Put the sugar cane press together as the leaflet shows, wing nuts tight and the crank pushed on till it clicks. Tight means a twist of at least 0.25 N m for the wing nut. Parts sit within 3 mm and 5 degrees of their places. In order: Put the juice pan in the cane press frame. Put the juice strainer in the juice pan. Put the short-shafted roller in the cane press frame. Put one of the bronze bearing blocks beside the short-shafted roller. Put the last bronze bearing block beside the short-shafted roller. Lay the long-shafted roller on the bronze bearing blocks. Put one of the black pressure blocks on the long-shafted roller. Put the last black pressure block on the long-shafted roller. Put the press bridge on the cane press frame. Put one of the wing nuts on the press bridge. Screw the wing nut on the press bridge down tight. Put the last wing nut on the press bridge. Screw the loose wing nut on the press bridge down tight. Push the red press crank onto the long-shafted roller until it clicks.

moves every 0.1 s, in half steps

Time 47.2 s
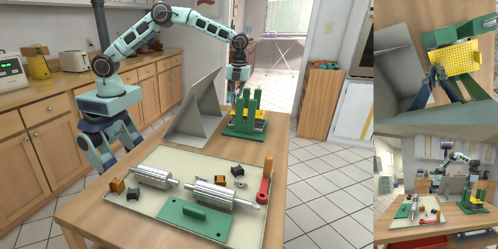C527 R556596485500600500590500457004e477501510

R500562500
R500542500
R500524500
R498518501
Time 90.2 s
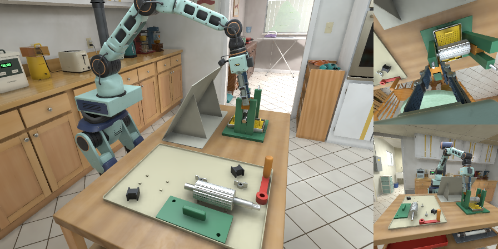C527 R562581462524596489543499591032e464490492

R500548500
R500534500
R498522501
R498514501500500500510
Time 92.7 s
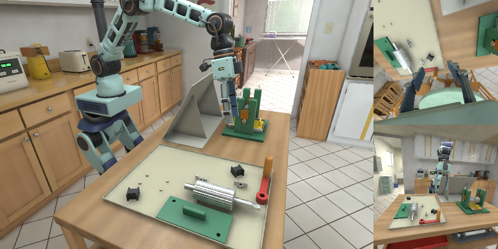C527 R535577409515596478542513590072e455490474

R455538398492500506500
R455542398492502506500
R458546401492502506500
R459550402492500506500
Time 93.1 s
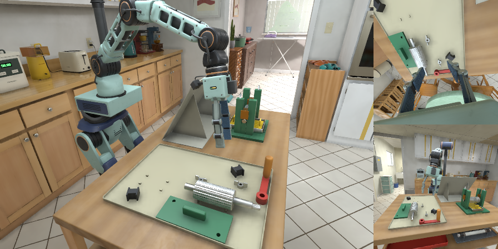C527 R525586386511596473542520588072e455499464

R463552412493500503500
R468552424494500502500
R478546448
R489538470
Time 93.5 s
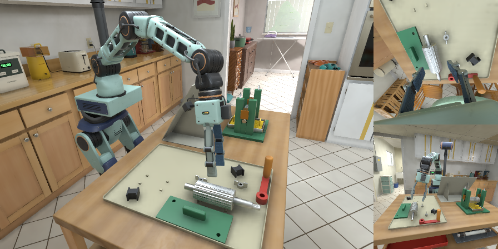C527 R518597370508595470541524588072e456509455

R496524484
R500512494
hold
hold
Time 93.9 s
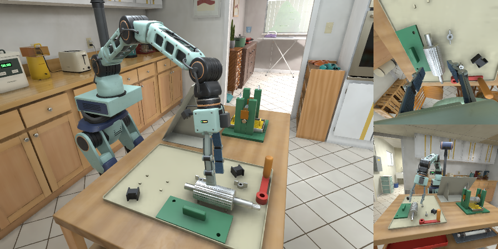C527 R517601368509595470541524588072e456512453

hold
R499514498
R499528492
R498546486
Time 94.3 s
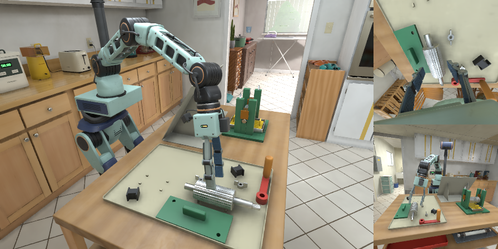C527 R517605367509595470541524588072e456513453

R498552486
R497548488
R498534490
R499526492
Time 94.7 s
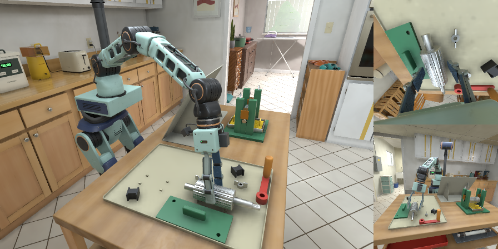C527 R517614364509595470541524588072e457520450

R500522494
hold
R500504500
R500500500498500501474
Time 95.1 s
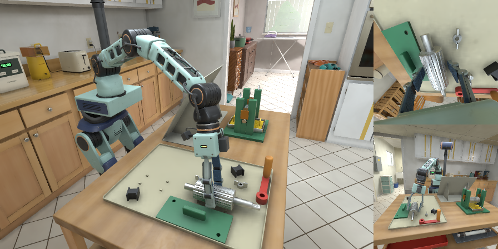C527 R517616364509595470541524588072e457522449

R500500500
R500500500500500500500
hold
R500500500
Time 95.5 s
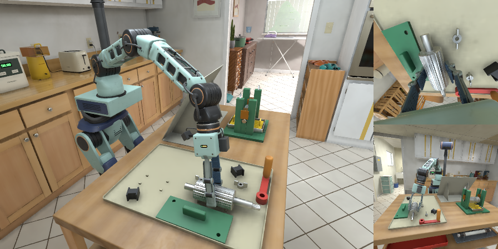C527 R517616364508595469541525588055e458522449

hold
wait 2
R500488500
R500476500
R500454500
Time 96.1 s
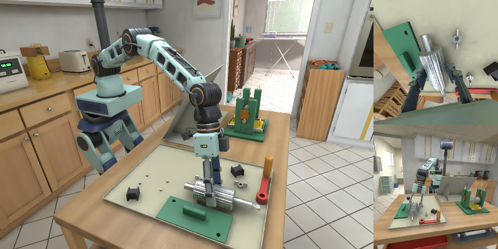C527 R516616364508595470541524588054e457521449

R505430502
R515404515498504496500
R528400530500510496500
R543404545499516492500
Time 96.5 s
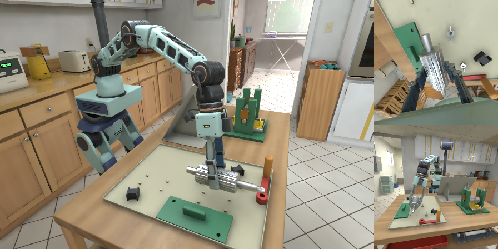C527 R519600367508595470545523586054e457515453

R552418561500524489500
R556428572500532485500
R557434578501536482500
R557442582503538481500
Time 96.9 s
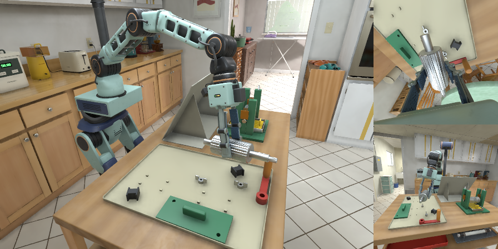C527 R532586381511594468565517574054e461505464

R555448585505540481500
R552454587505540481500
R552454591503540481500
R549458595503538481500
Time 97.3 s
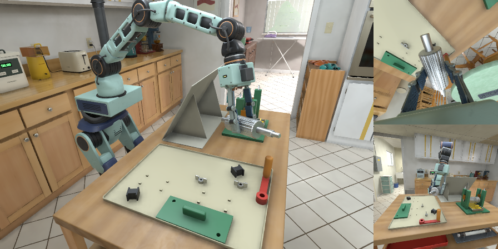C527 R544577400515593467586504550054e465499476

R549462595505538481500
R544464594507538480500
R540464596507538480500
R538466599507538480500
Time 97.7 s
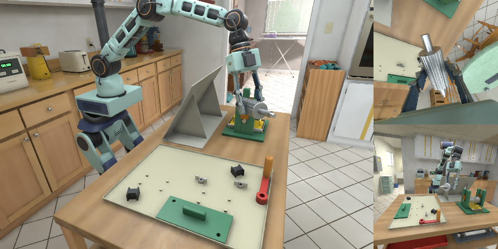C527 R553572418518593467596491527054e467494489

R538470601507538480500
R536472600507538482500
R533474603507538480500
R529476605507538480500
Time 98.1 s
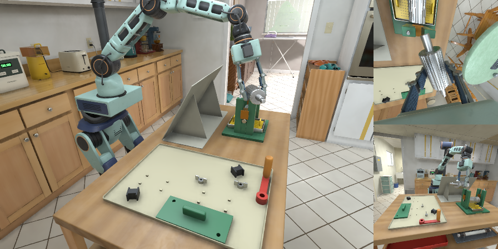C527 R562568440521592466597476497054e468490502

R524480609509538481500
R524484607507532482500
R518490603505526485500e495492550
R513500599504520490500
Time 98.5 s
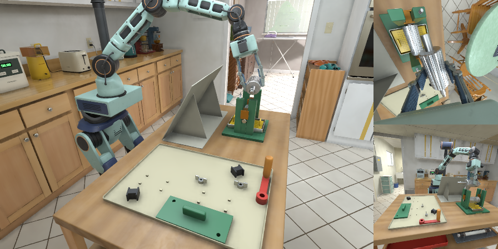C527 R568566463525590465588464470054e467489515

R508510586503512492500
R503520559503506497500
R498520531
R498512510
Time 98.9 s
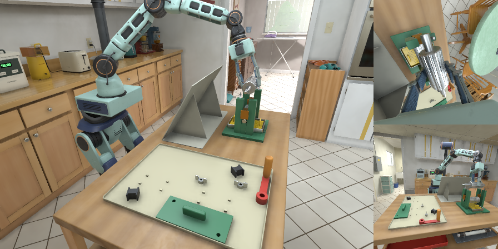C527 R570571479525590465584462461054e467490522

R497502503
R496494502499500498500
hold
R498490501
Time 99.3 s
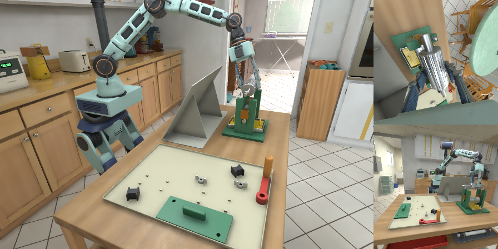C527 R570573480526590465584461461054e467490522

hold
R498492501
R496500500501500497500
R496508500
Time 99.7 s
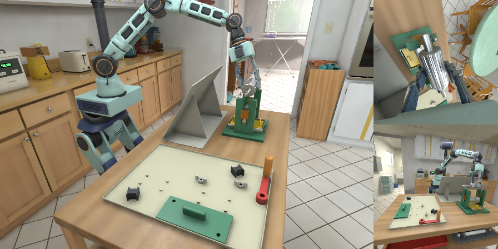C527 R570573479526590466583461461054e467490522

R496512500501500497500
R496512502
R496512502
R496514502
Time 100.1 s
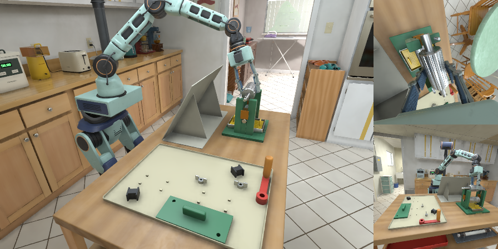C527 R570578479527590466583460461054e468490522

R498522501
R498530501
R499532503
R497528503
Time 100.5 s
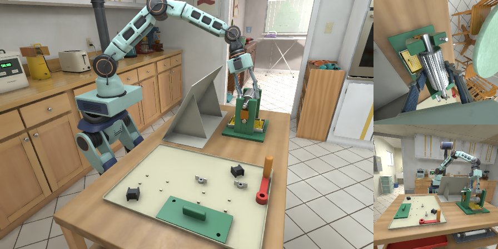C527 R570585479527590466583460461054e470493522

R496518502
R497514499502500499510
R497504499
hold
